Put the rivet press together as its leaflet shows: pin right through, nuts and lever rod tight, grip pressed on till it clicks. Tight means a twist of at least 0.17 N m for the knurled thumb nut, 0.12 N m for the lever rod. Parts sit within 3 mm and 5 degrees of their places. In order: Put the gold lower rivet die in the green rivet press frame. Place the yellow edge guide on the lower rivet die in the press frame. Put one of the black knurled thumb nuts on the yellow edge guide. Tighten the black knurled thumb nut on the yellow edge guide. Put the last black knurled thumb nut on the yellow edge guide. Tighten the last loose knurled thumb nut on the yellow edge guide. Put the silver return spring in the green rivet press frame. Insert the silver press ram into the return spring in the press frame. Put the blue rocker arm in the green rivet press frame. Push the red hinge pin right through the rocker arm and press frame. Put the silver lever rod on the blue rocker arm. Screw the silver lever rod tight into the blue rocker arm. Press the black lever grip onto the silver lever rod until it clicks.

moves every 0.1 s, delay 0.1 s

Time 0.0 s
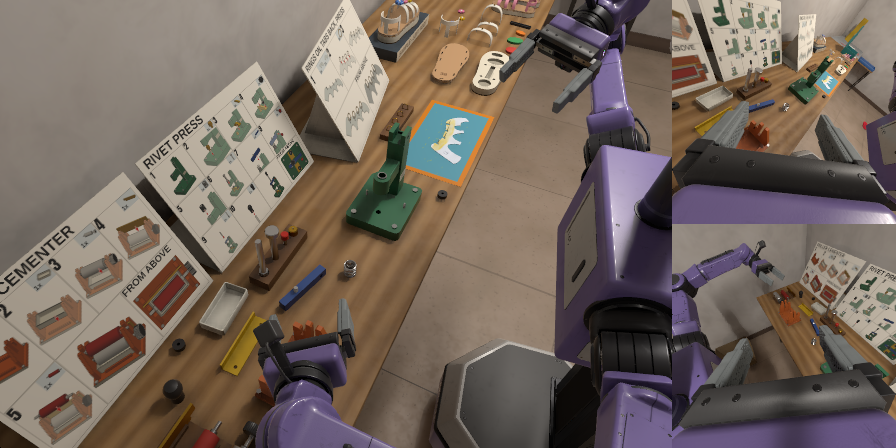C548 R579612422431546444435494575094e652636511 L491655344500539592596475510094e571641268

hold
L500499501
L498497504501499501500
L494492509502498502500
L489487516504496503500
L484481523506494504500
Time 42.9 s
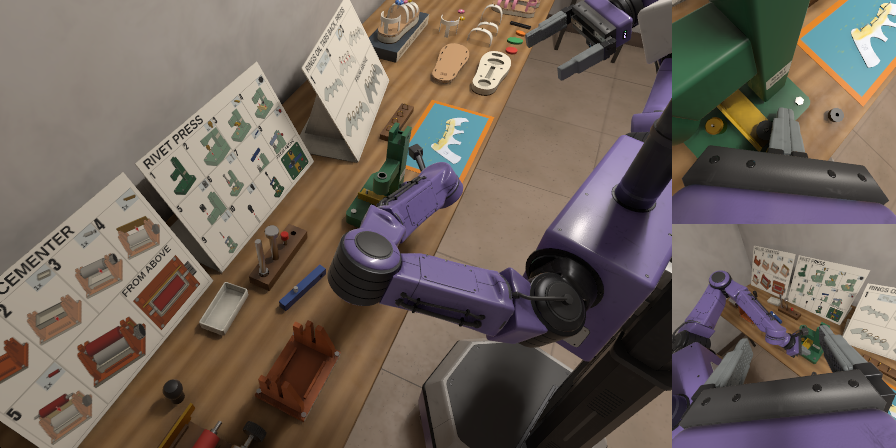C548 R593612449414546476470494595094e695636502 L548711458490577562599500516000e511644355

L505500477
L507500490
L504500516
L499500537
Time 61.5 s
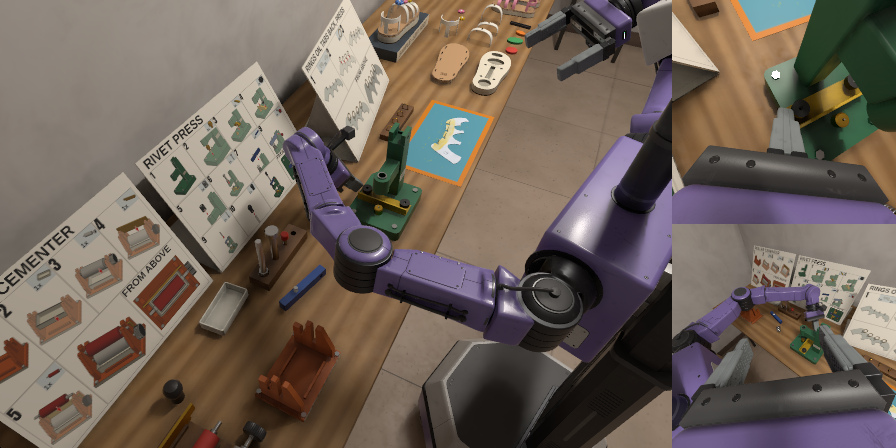C548 R592612449415546476470494595094e694636502 L517711470557578528545500411000e512661375

L528500512
L517500512
L495500504
L468500491
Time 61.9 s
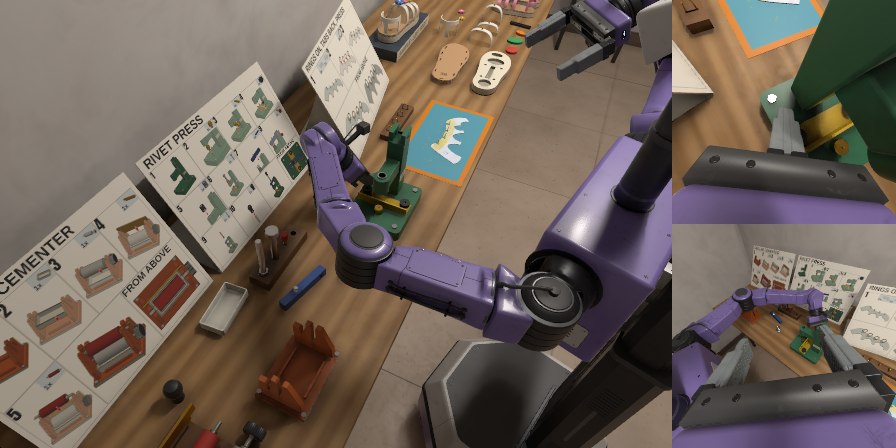C548 R593612449415546476470494595094e695636502 L525711474557578528544500410000e514662378

L463501482
L477500481
L501499489
L517499501
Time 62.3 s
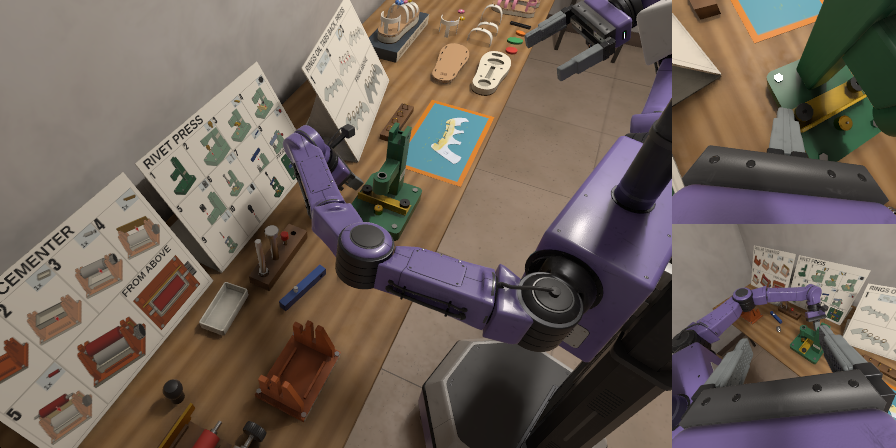C548 R592612449415546476470494595094e695636502 L515711469557577528544499410000e512662375

L525499510
L533500512
L528501512
L516500512
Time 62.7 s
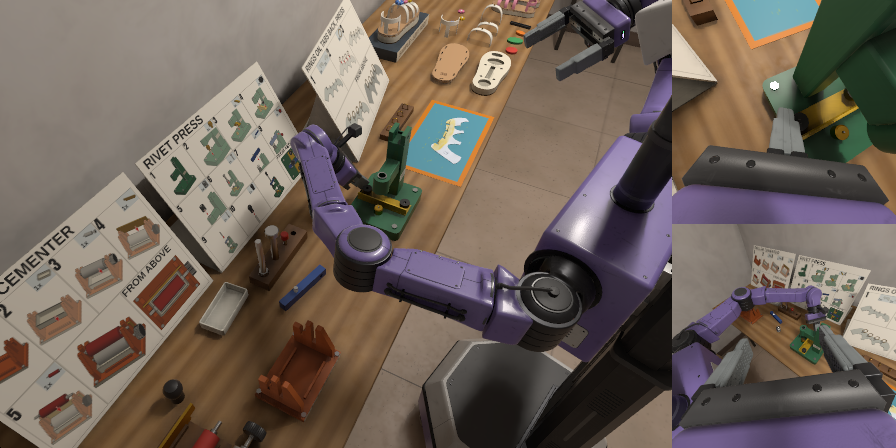C548 R592612449415546476470494595094e695636502 L522711472556578528544500410000e513662376

L495500504
L469500492
L464501482
L478500481
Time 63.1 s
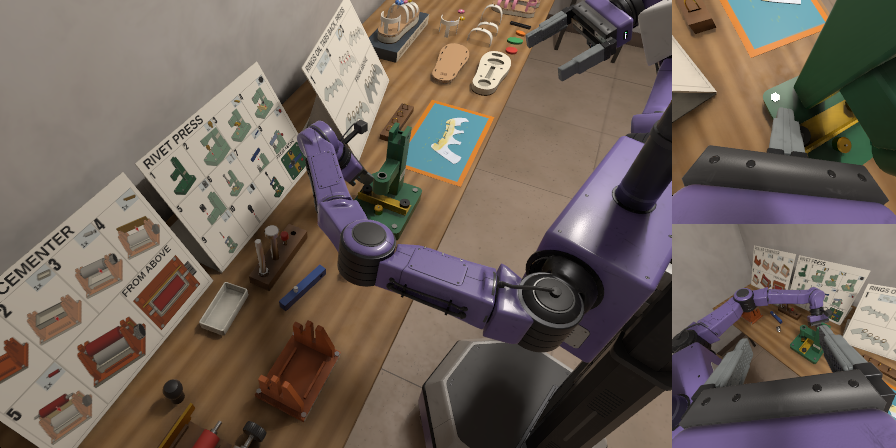C548 R593612449415546476470494595094e695636502 L519711472557578527544499410000e513662377

L501499489
L517499501
L525499509
L533501512
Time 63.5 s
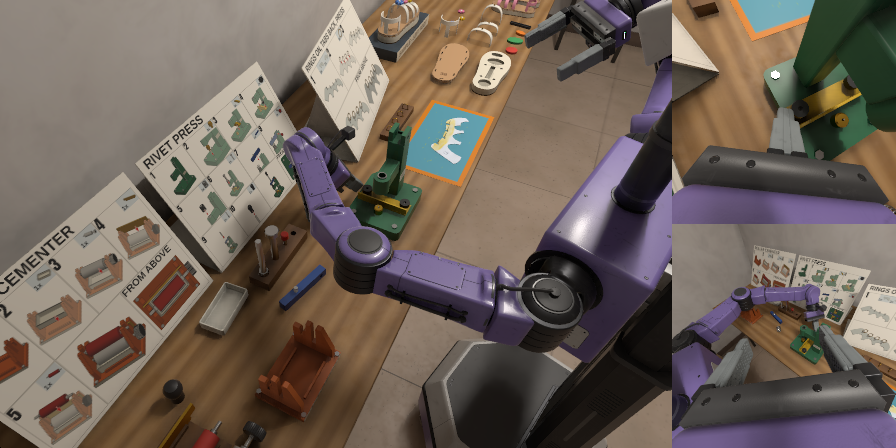C548 R592612449415546476470494595094e694636502 L517711469556578528545500411000e512661375

L527501512
L516501512
L495500504
L470500492
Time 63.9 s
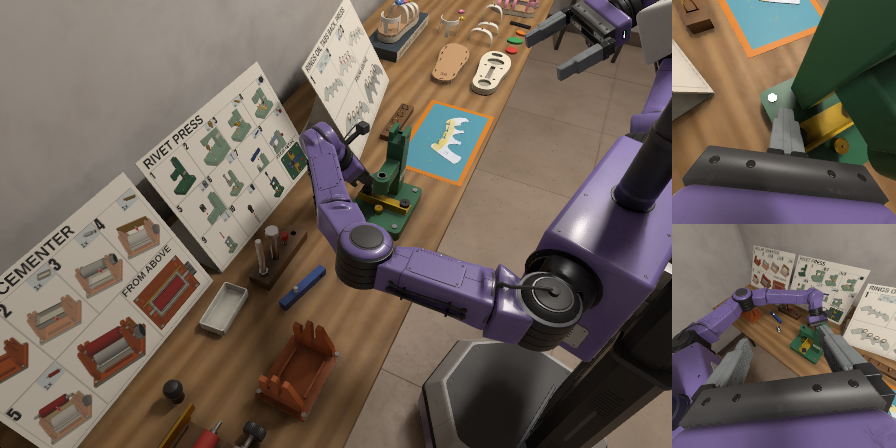C548 R593612449415546476470494595094e695636502 L525711474557578528544500410000e514662378

L463500485
L473500487
L489500494
hold
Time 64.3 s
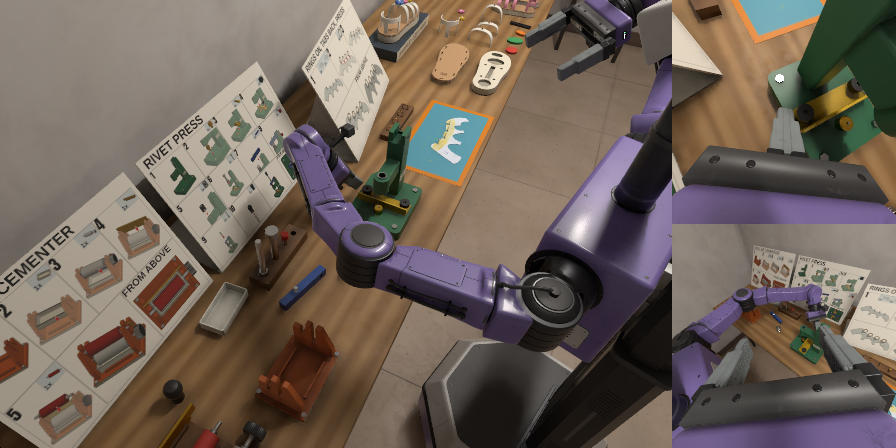C548 R592612448415546476470494595094e695636502 L514711470557577528544499410000e513662377

hold
hold
L504500496
L509500494501500501500
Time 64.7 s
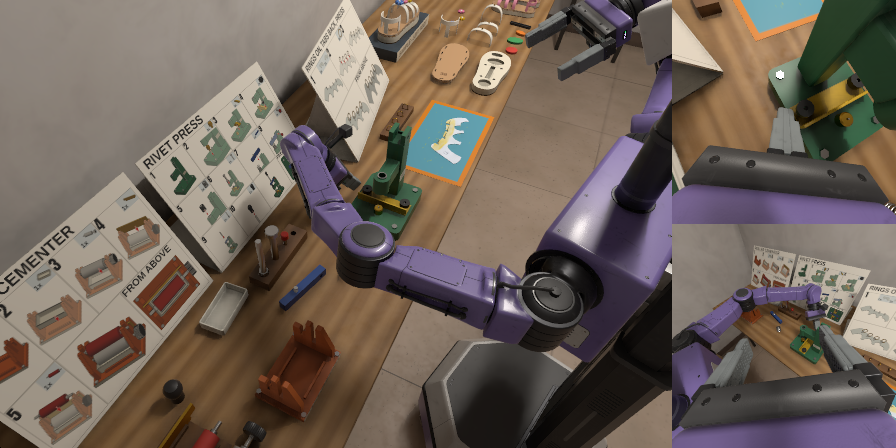C548 R593612449415546476470494595094e695636502 L514711470557577527544499410000e513662377

L516500498
L521500506
L528500510
L530500510
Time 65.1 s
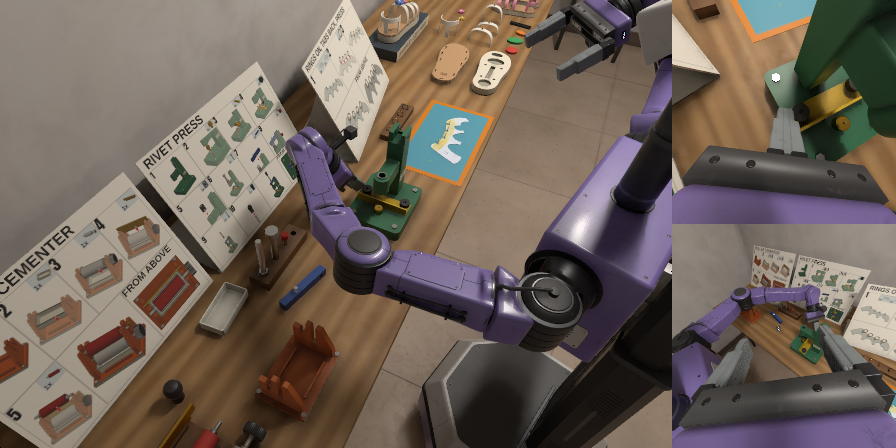C548 R592612449415546476470494595094e695636502 L519711471556578529544501410000e512662375

L521500511
L507499510
L482499499
L464500487
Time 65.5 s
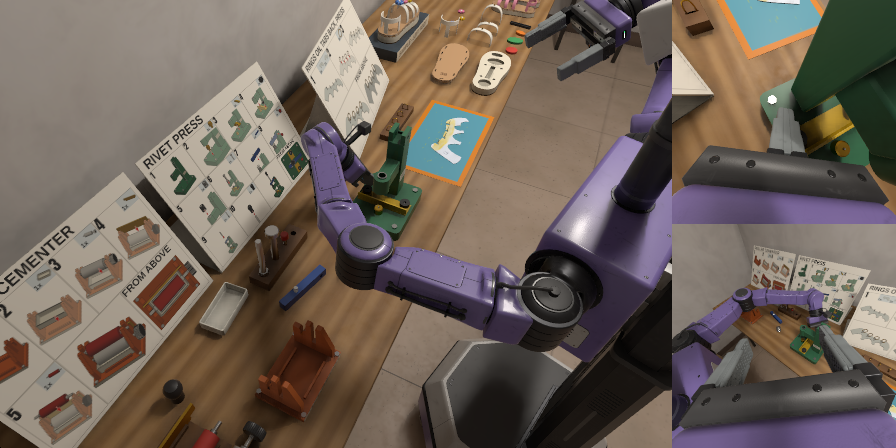C548 R593612449415546476470494595094e695636502 L524711474556578528544501410000e514662378

L470501481
L490501483
L510500494
L521499505
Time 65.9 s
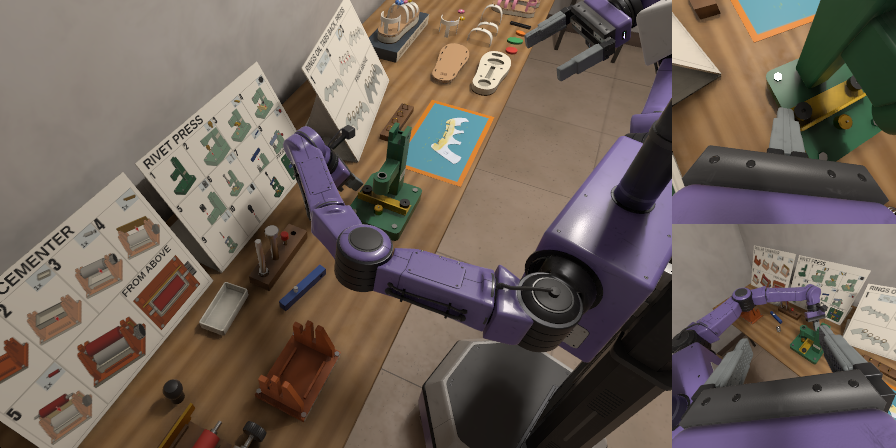C548 R592612448415546476470494595094e695636502 L516711469556578528544501410000e512662374

L527499511
L531499511499501499500
L520499511
L507498510
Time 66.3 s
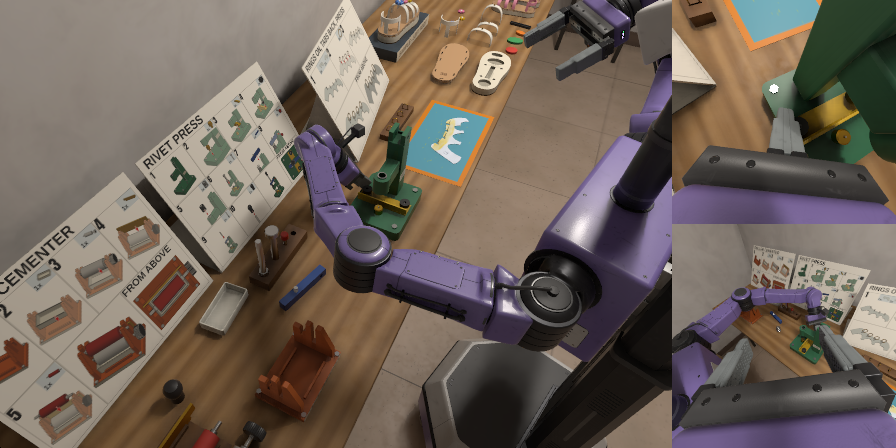C548 R592612449415546476470494595094e695636502 L523712473556578529544501410000e513662376

L483498499
L465500487
L471501481
L490501484
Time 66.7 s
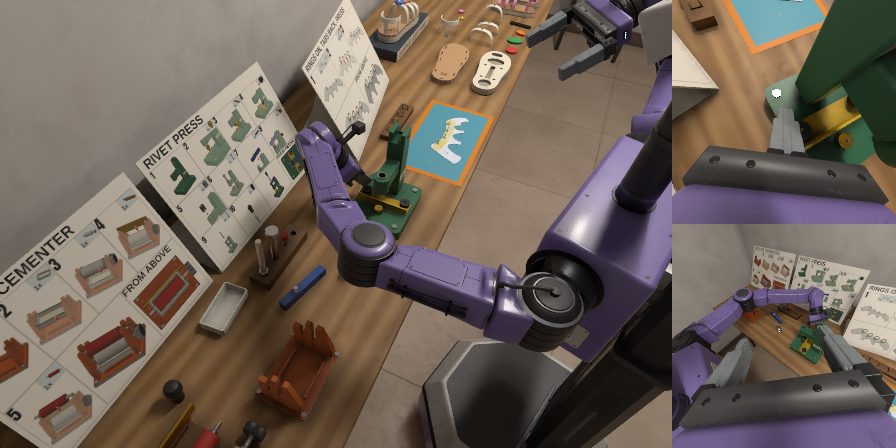C548 R593612449415546476470494595094e695636502 L517711472556578528544500410000e513662376

L510500495
L520499506
L528499510
L529500510
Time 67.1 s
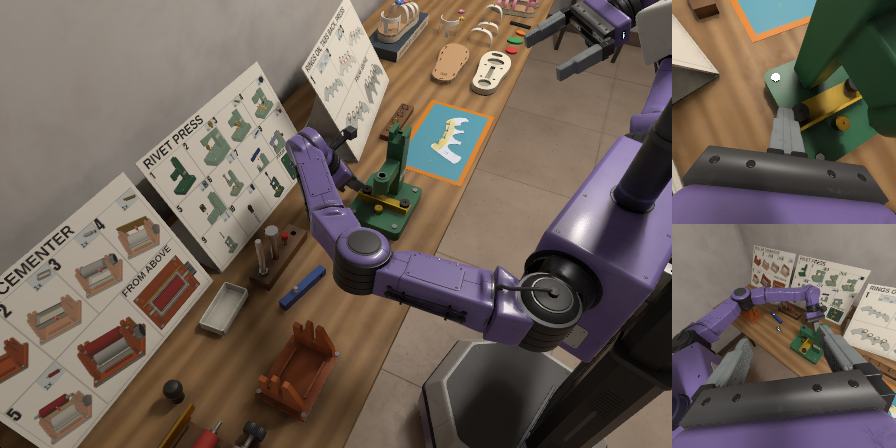C548 R592612449415546476470494595094e695636502 L518711470556578529545501410000e512662375

L519499511
L506499510
L484499500
L467500488
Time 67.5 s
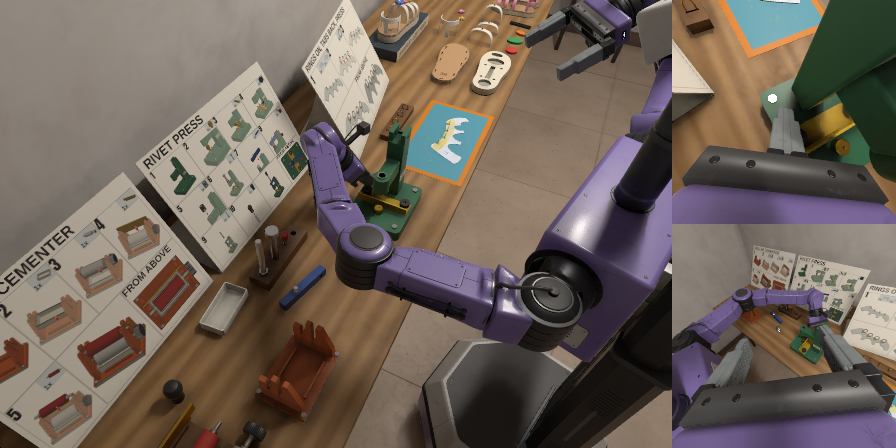C548 R593612449415546476470494595094e695636502 L524711474556578528544501410000e514662378

L472501482
L490501484
L509500494
L520499505
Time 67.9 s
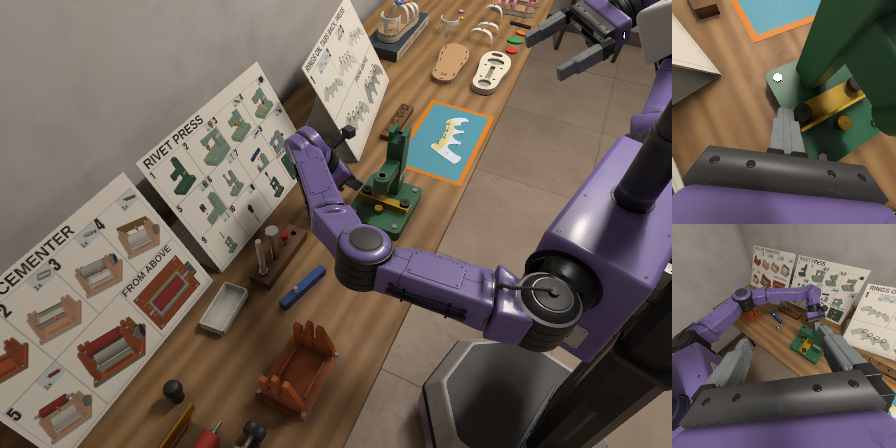C548 R592612448415546476470494595094e695636502 L516711469556578528544501410000e512662374

L527499510
L530499510
L520499510
L507499510
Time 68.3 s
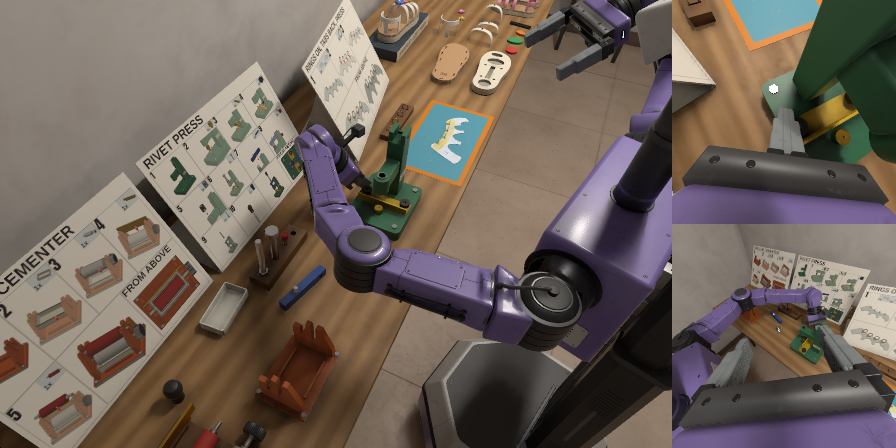C548 R592612449415546476470494595094e695636502 L523711473556578528544501410000e513662376

L488499502
L474499493
L476500490
hold
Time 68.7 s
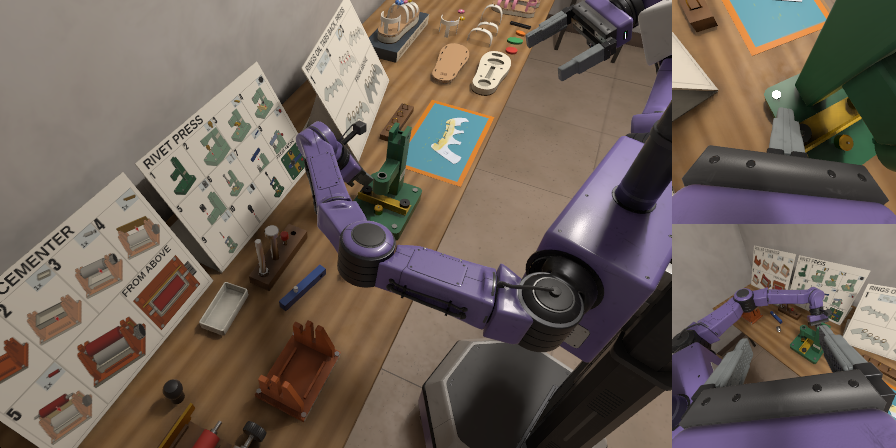C548 R593612449415546476470494595094e695636502 L519711473557578528544500410000e513662377

hold
hold
L500500500
L500500499
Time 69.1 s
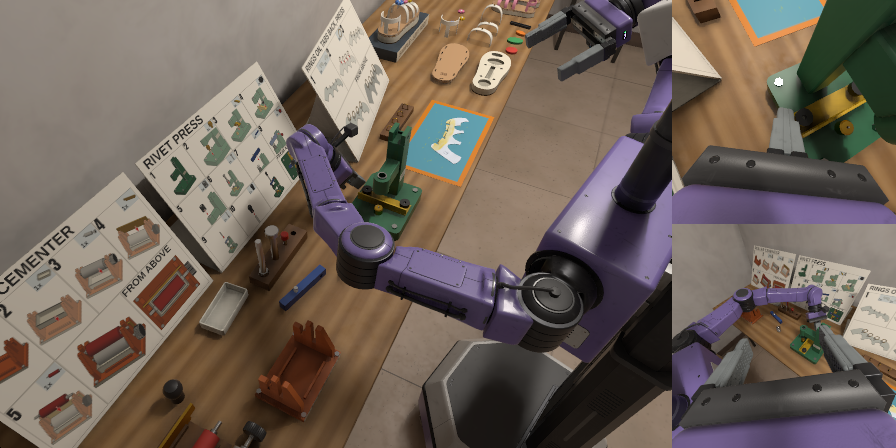C548 R593612449415546476470494595094e695636502 L517711472557578528544500410000e513662377

L502500496
L505500493
L509499496
L512499501
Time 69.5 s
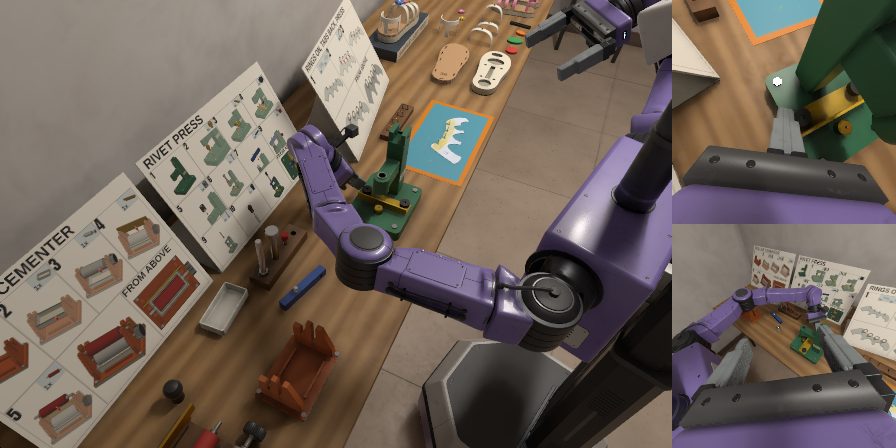C548 R593612449415546476470494595094e695636502 L518711470556578528544500410000e512662375

L519499505499500499500
L523499507
L518499510
L506499510
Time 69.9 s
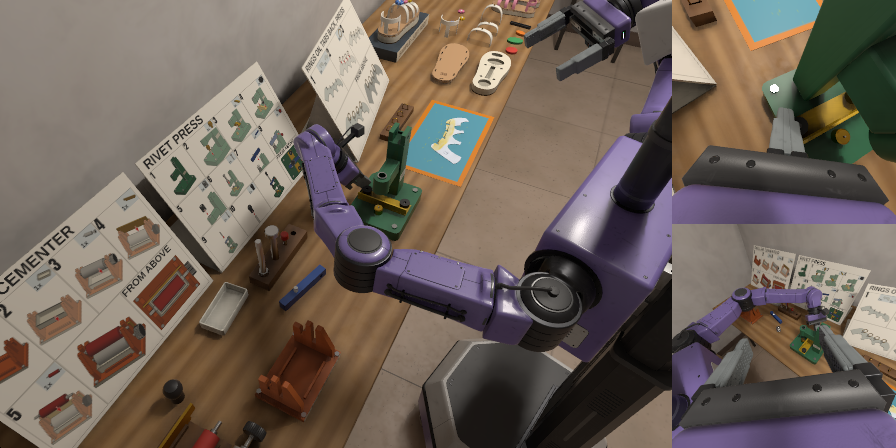C548 R592612449415546476470494595094e695636502 L523711472556578528545500411000e513662376

L489499502
L475500492
L479501486
L492500487
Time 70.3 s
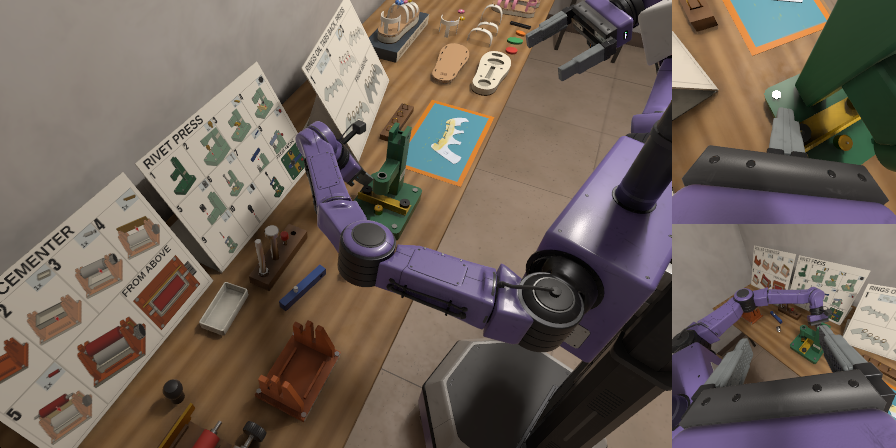C548 R593612449415546476470494595094e695636502 L519711472557578528544500410000e513662377

L506499493
L512499501
L519499505e501495500
L524499507e501498505
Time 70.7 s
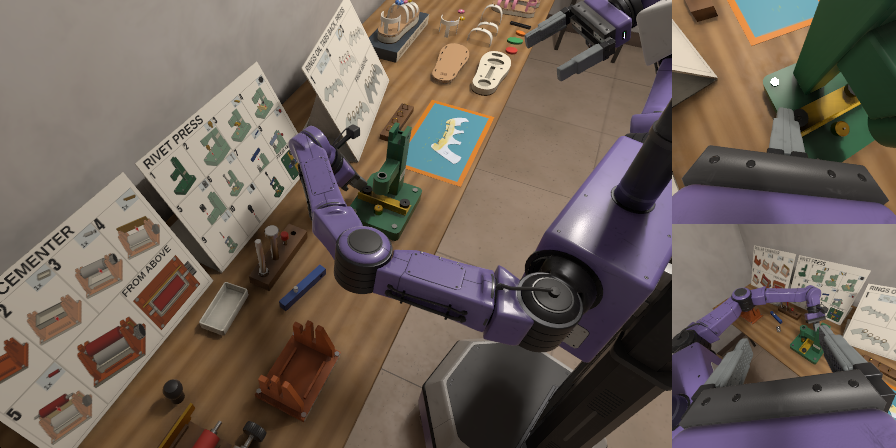C548 R592612449415546476470494595094e694636502 L519711471556578528545500411000e512662375

L517499510e503499510
L507499510
L489500502
L476501492
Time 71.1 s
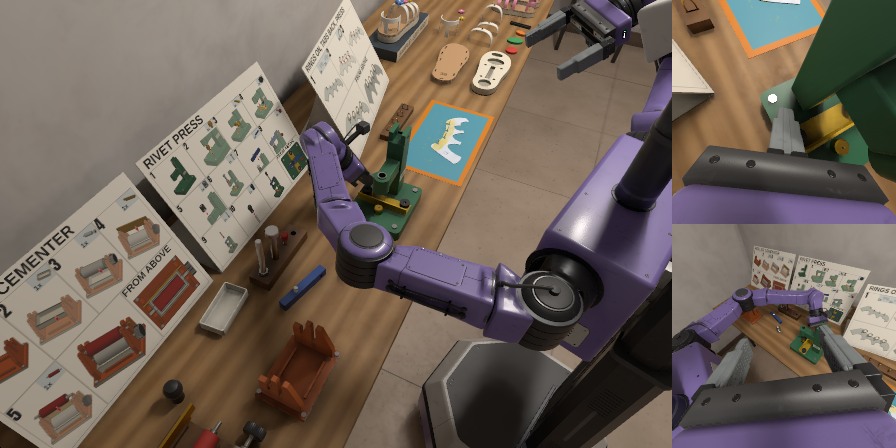C548 R593612448414546476470493595094e695635502 L524711474557578528544500410000e514661378

L479500487
L492499487
L506499493
L512500500
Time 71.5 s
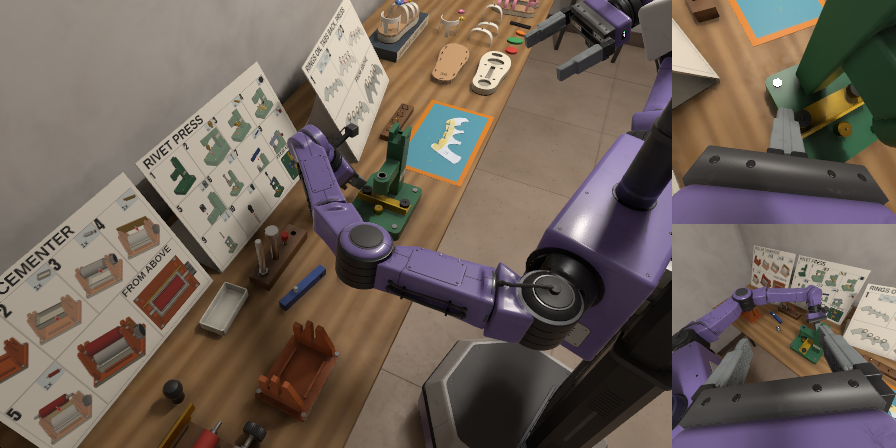C548 R592612449415546476470494595094e695635502 L518711470557578528544500410000e513661375

L519500505
L522500506
L518499510
L509500511
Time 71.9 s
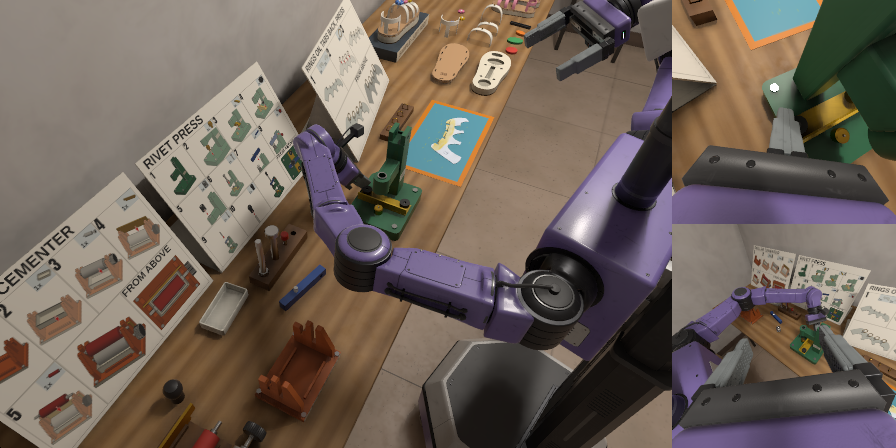C548 R592612449415546476470494595094e695635502 L522711472556578529545501411000e513661376

L493500504
L477500493
L481500488
L494500489
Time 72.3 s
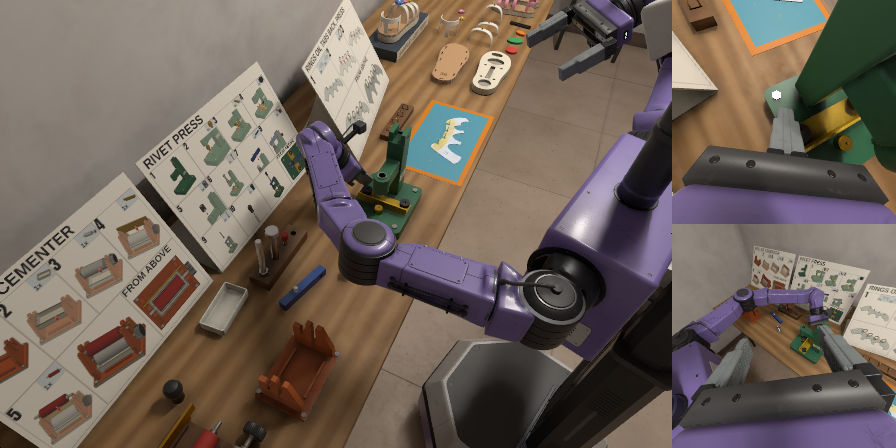C548 R593612449415546476470494595094e695635502 L519711472557578528544500410000e513662377

L507499489
L511499488
L516499492
L522500495
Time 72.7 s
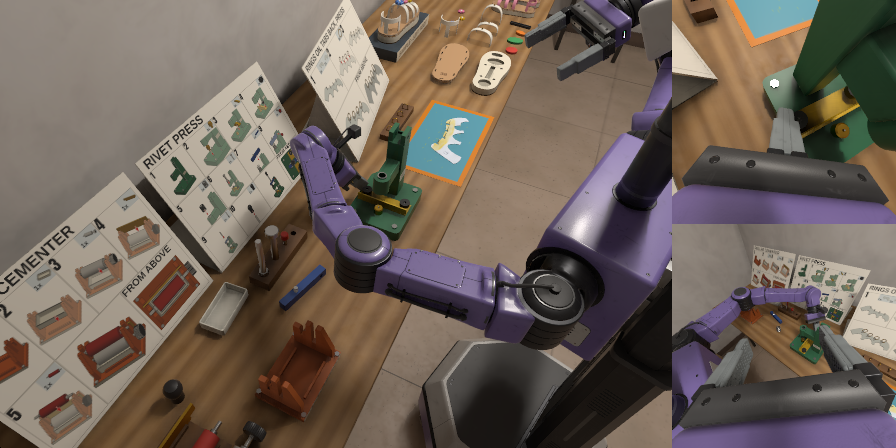C548 R592612450415546476470494595094e695635502 L519711470556578529545501411000e511661372

L524500497
hold
hold
hold
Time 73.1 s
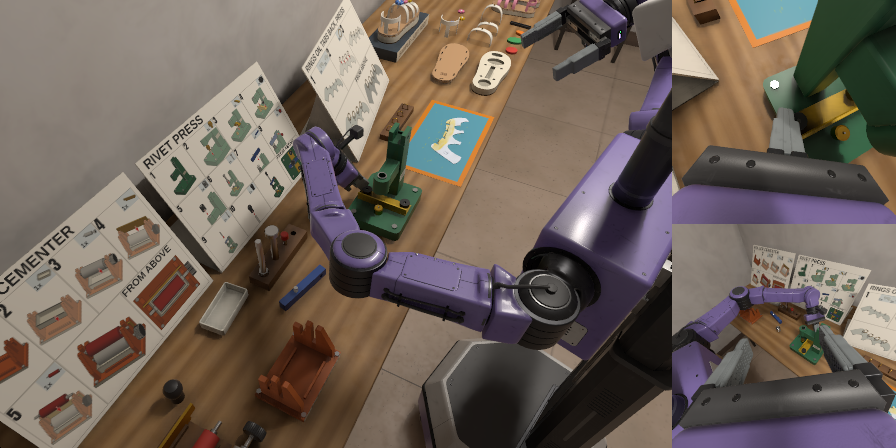C548 R591612449415547476470494595094e695635502 L520711471554578531546503411000e511661372

hold
hold
L521500496
hold
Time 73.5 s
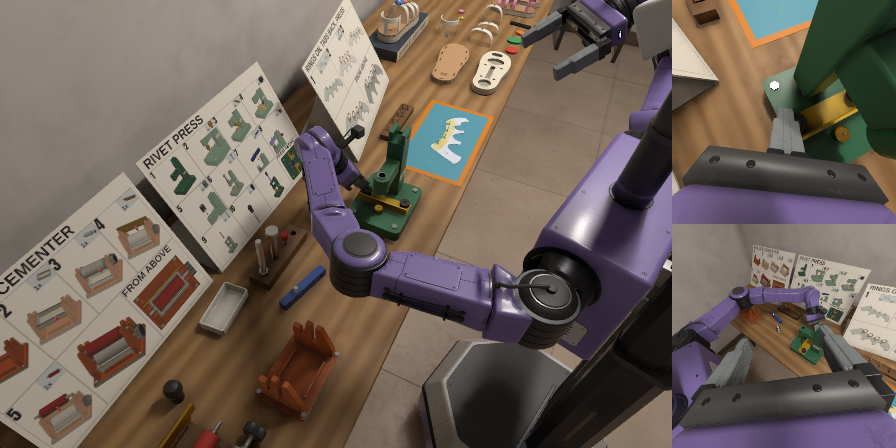C548 R591612449415547476470494595094e695635502 L520711471553579531546503411000e511661372

hold
hold
L513500497
L505499500
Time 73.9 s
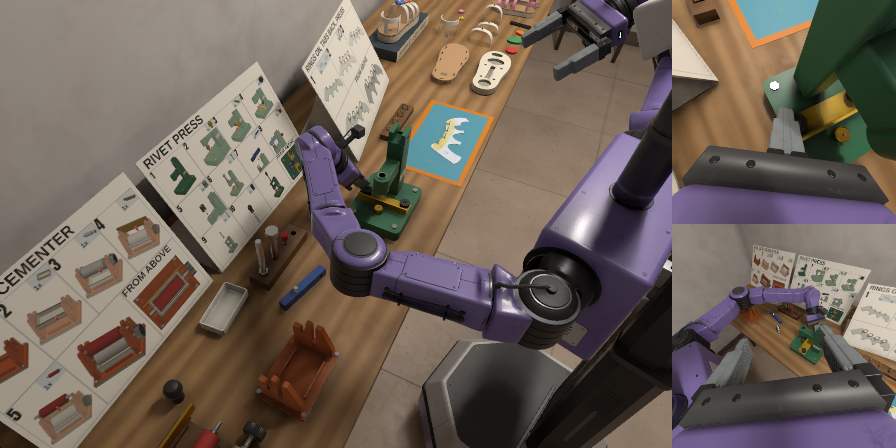C548 R591612449415547476470494595094e695635502 L520711471553579530546503411000e512661372

L500499503
L497498505
L493489502
L487479498
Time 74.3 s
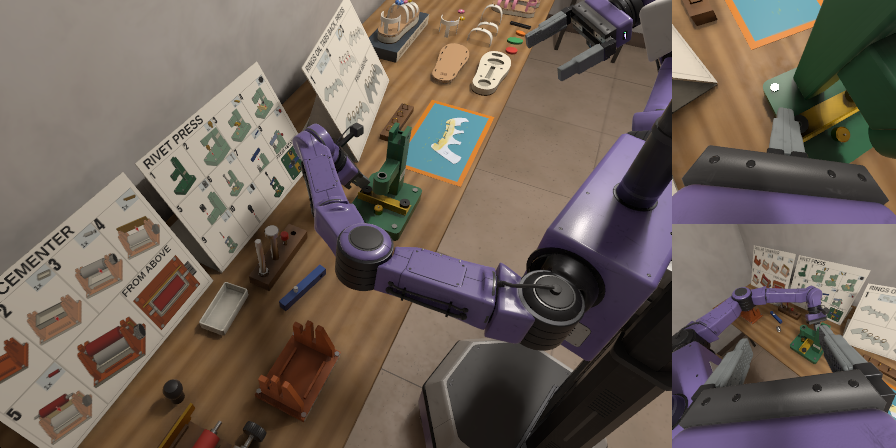C548 R593612448414546476470493595094e695635502 L520711472556578528544500410000e513661377

L481467493
L479462487500499500500
L480467475500494501500
L484477462499487501500
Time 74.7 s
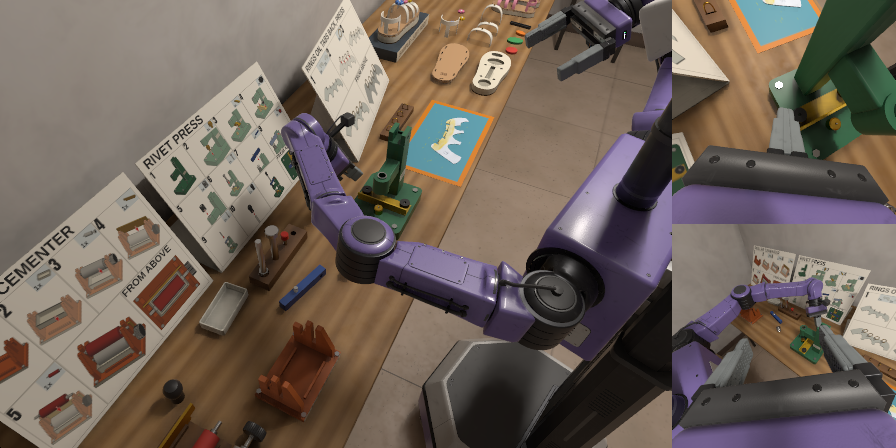C548 R593612449415546476470494595094e695635502 L513700469556578528545500411000e512656374

L490490450498480501500
L495498443498476502540
L499504440498474502540
L500506440498474502540
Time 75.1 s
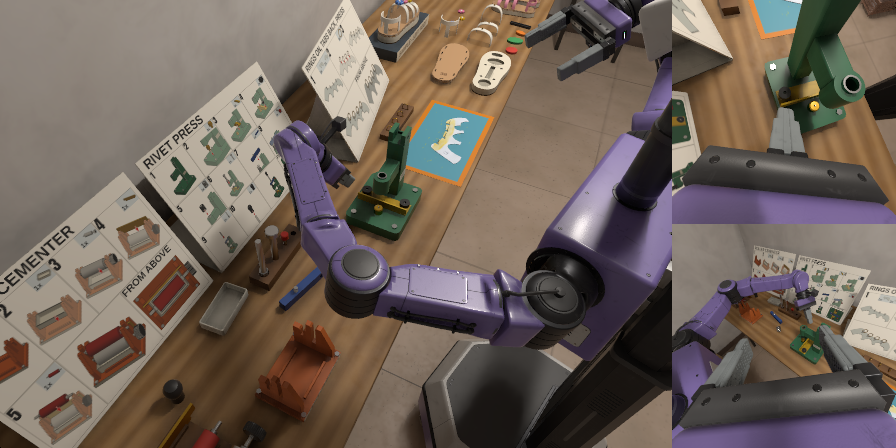C548 R592612449415546476470494595094e695635502 L509696452546580539565500424016e509655347

L500506439498474501513
L500507439497474501500
L500507438497473501500
L500507439497473501500
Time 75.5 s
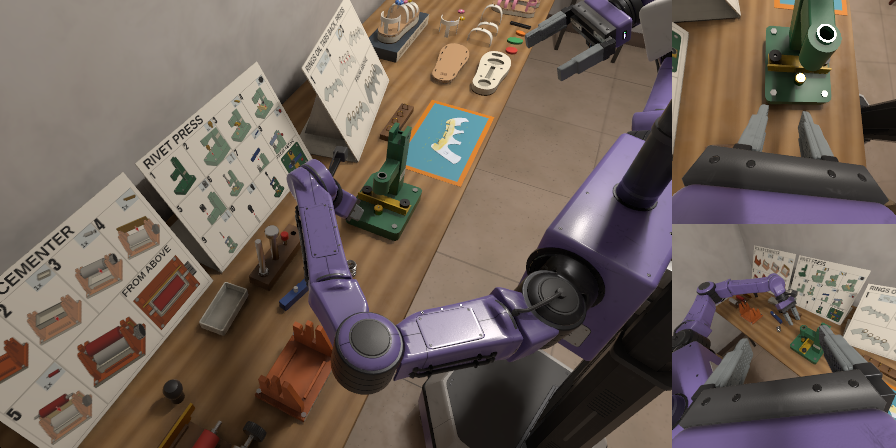C548 R593612449415546476470494595094e695635502 L509699431531581549585500448044e515657320

L500512442497474501500
L501518448497477501500
L501525467498484500500
L502529486498492500500
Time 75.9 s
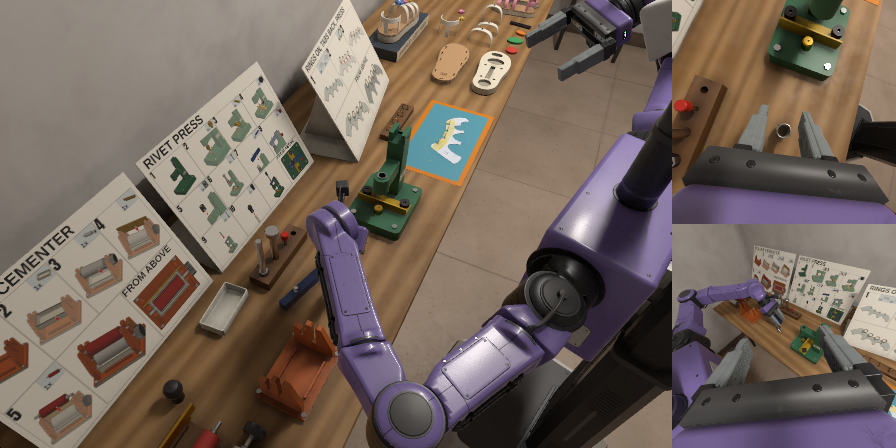C548 R593612448415546476470494595094e695635502 L509703412513583554597500475044e527662301

L501522499
L501512502
hold
hold
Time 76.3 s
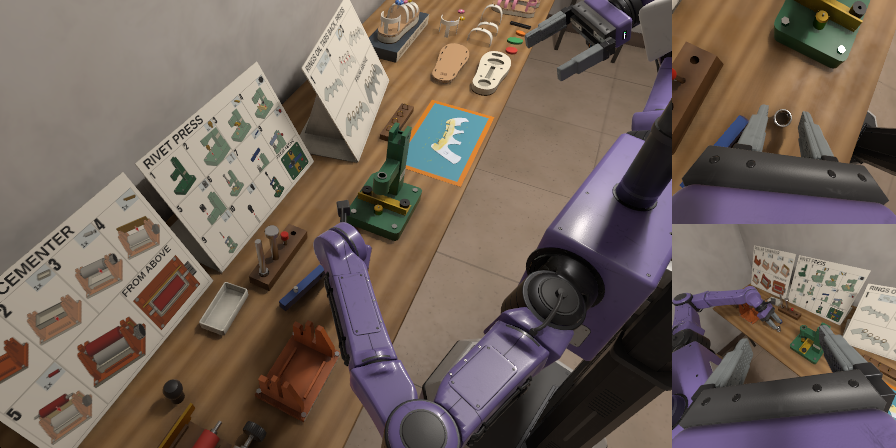C548 R592612449415546476470494595094e695635502 L509710411511584553598500479044e528662301

L500500500
L500501501
L500508502
L501516504
